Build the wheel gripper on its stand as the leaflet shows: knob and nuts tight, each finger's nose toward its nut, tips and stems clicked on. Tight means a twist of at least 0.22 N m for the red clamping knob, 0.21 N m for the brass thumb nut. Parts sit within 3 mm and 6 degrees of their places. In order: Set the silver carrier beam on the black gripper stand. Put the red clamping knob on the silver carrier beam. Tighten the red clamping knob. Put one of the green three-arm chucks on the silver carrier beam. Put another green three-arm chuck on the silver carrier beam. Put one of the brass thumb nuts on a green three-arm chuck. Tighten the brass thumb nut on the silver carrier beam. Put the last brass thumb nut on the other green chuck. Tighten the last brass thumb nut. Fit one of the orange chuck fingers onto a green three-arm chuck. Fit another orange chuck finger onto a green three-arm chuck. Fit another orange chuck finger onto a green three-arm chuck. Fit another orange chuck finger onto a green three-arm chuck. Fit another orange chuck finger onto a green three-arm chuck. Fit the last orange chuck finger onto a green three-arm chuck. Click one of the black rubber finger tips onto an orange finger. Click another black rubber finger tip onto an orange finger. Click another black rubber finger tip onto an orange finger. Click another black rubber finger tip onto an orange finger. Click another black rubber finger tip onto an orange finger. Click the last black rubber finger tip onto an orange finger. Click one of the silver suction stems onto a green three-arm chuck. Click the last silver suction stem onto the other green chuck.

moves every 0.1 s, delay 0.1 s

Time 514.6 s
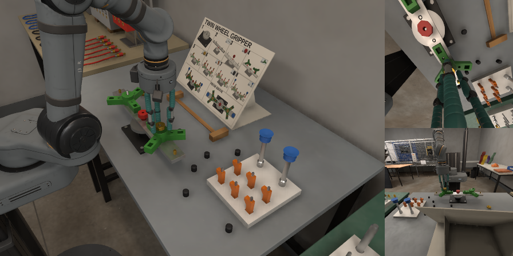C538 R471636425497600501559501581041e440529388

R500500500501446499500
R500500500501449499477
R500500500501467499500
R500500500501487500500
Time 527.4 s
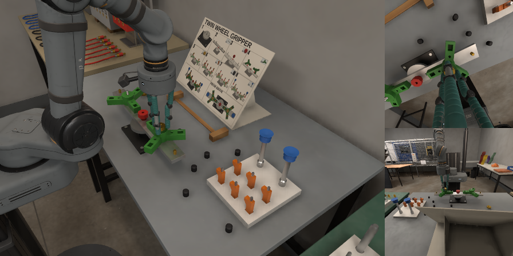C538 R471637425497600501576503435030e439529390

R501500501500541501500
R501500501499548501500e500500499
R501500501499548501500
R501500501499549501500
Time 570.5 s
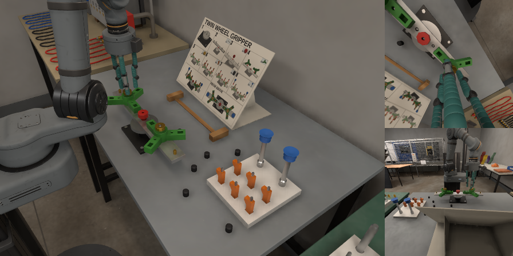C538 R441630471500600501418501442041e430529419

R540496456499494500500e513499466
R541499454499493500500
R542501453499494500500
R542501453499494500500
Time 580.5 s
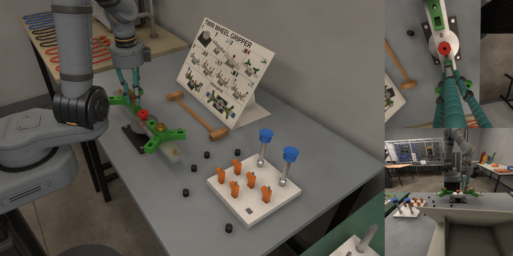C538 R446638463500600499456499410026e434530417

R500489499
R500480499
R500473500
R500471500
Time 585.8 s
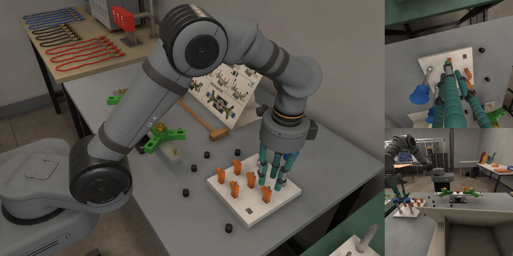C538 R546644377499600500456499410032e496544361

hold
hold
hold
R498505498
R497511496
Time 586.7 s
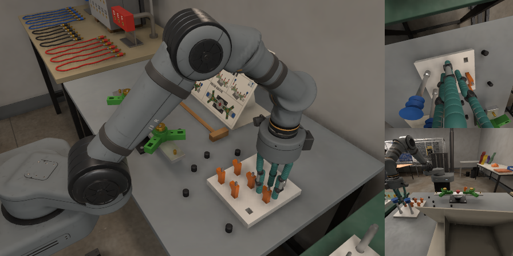C538 R545652376500600500456500410032e498546360

R500507500
hold
hold
hold
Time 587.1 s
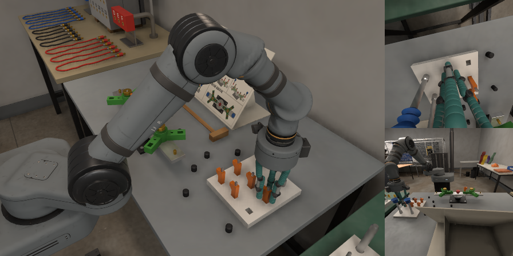C538 R545656376500600500456500410021e500547361

hold
hold
hold
R500498501
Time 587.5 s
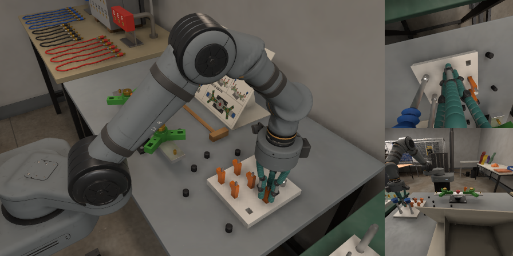C538 R545656376500600500456500410015e500547361

R500494501
R500487501
R500477501e491494494
R498467503501498500500
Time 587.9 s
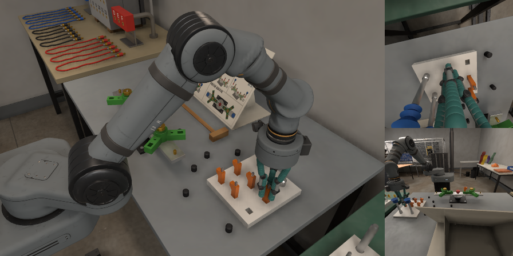C538 R545654376500600500456500410015e499546361

R492457507500492500500
R486451514500486501500
R477454526499480501500
R468462535499476501500
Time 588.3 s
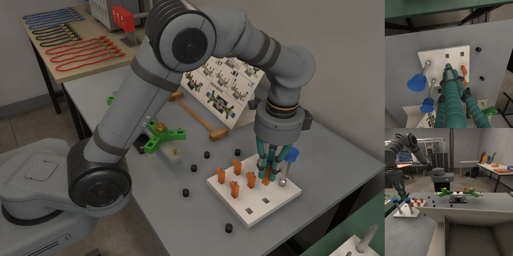C538 R542636380501600501466501406015e490540359

R462473542499475501500
R458483546499474501500
R457493547500474501500
R457498548500475501500
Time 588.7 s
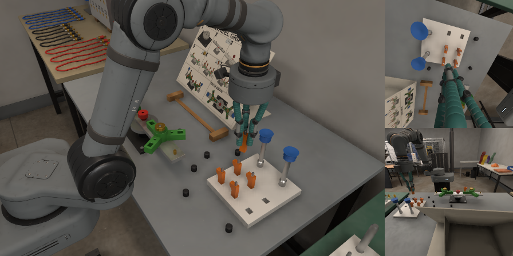C538 R527623397501600500503500400015e478534365

R457500548500475501500
R457502548500475501500
R457502547500475501500
R456502547500475500500
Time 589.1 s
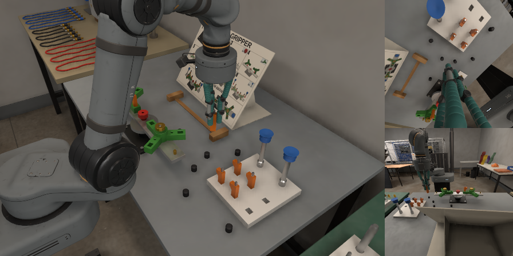C538 R508623418500600500540500408015e471533375

R457502547501475500500
R457502547501475500500
R457502547500475501500
R457501547500475501500
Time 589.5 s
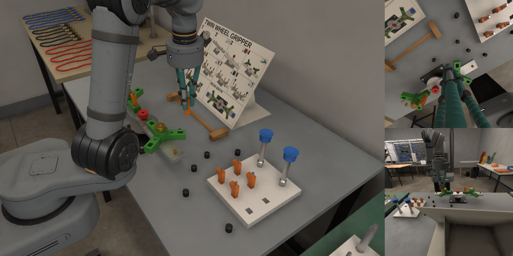C538 R489624438501600500572500430015e465534387

R457502547501475500500
R457502547501475500500
R458502547501475500500
R458503547501475500500e483515538
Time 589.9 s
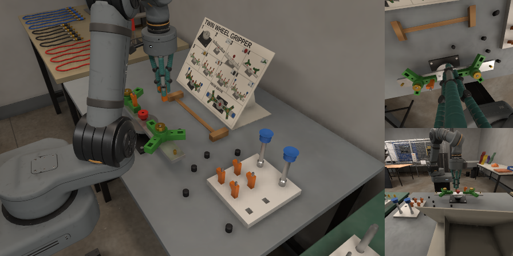C538 R470625459500600500593500463015e458537403

R458505547501476500500
R459506545501478500500
R465508539501484500500
R473510531501491500500
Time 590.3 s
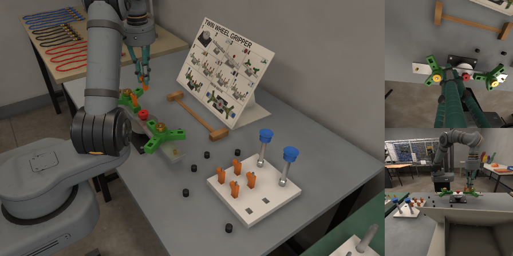C538 R452627479500600499600500498015e449544421

R485510518
R494509508501499500500
R498505502
R500502500
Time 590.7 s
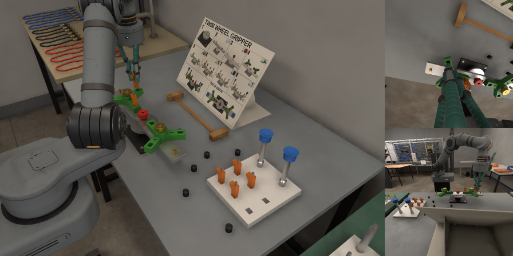C538 R444631489500600500600500507015e444549430

hold
hold
hold
R501500501
R502501501
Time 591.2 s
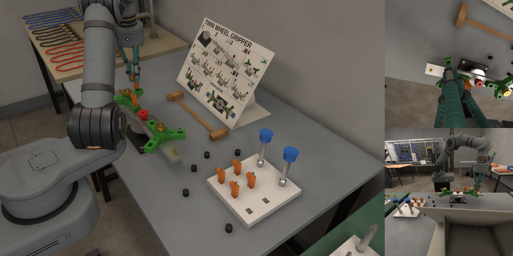C538 R444631489500600500600500507015e444549430

R502502501
R502504501
R501504501
R500505500
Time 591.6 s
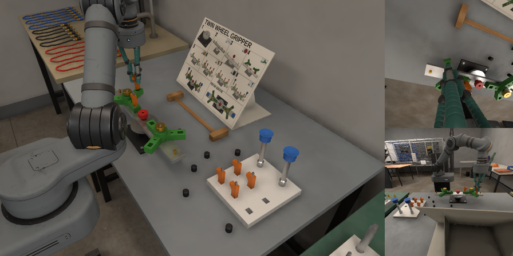C538 R445633489500600500600500507015e444550431

R499505499
R500505499
R500504500
R500505500
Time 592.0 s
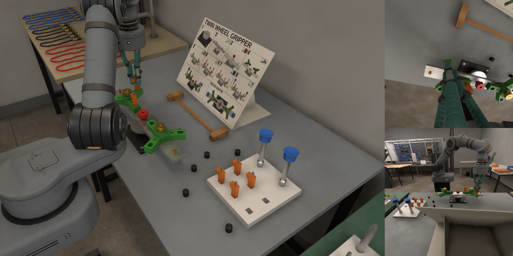C538 R444635489500600500600500507015e444550431

R500505500
R500505500
R500505500
R500505500
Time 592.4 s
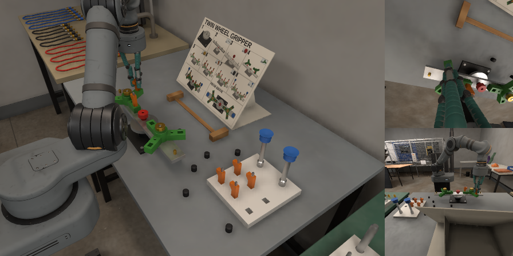C538 R444637489500600500600500507015e445551431

R500504500
R500504500
hold
R500500501
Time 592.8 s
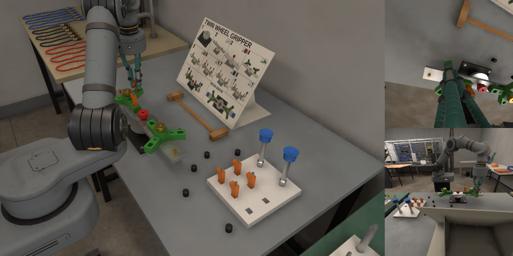C538 R444638489500600500600500507015e445552431

hold
hold
hold
hold
hold
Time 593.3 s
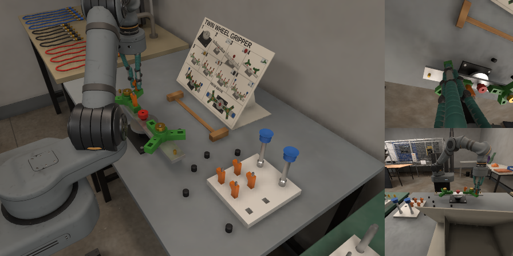C538 R444638489500600500600500507015e445552432

R500501500500500500515
R500501500500499500511
hold
hold
R500499500
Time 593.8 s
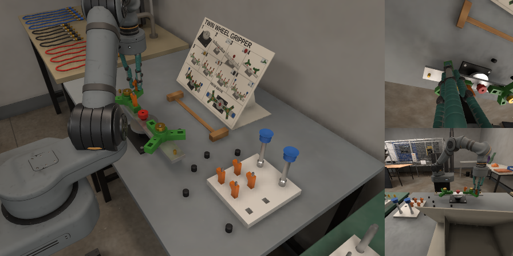C538 R444638489500600500600500508026e445552432

R500495500
R500490500
R500481500
R500473500
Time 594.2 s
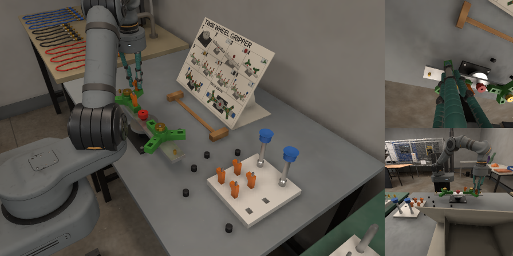C538 R444636489500600500600500508026e445551431

R503474496
R508480489
R518488477
R526494465500501500506
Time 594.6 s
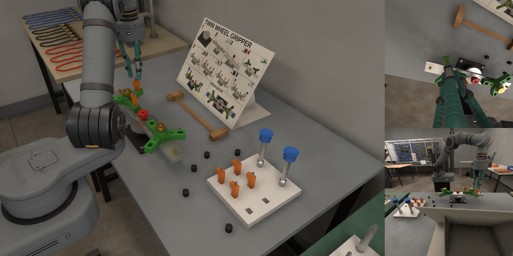C538 R446626487500600500600500508026e445547428

R532499456
R536502451
R537505450
R537507449
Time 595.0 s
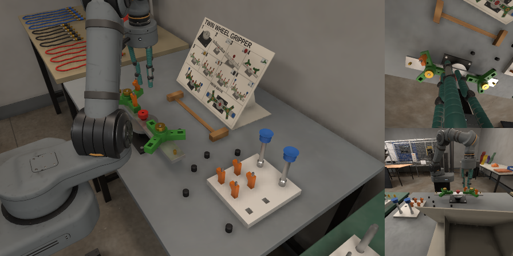C538 R459625469500600501600499507032e453539411

R537508449
R537507449
R538507450
R538508450499501500500
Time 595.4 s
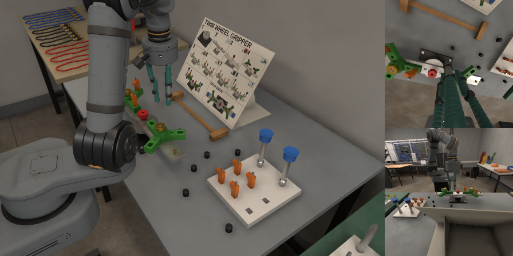C538 R476628447500600501600500507032e460534392

R538508449
R537508449
R537508450
R538508450
